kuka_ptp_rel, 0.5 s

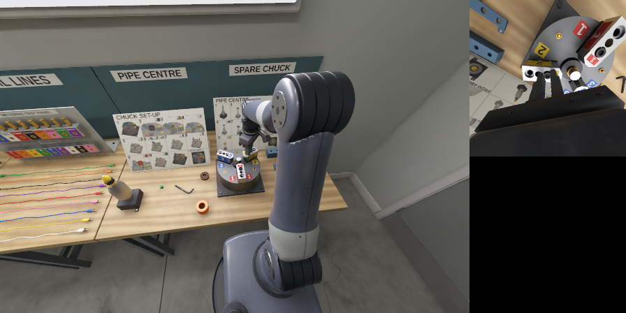R joints -5 31 87 0 62 132, 501 38 151, -1 0 -100, -80 60 1, 14. Torso joints 538. Base. Head -5 50. Camera 18 147 699, 64 -6 -77, -9 -100 0

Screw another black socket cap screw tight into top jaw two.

PTP_REL {A1 0.09, A2 -0.06, A3 0.28, A4 0.16, A5 -0.45, A6 30.72}
GRIP(0.0)
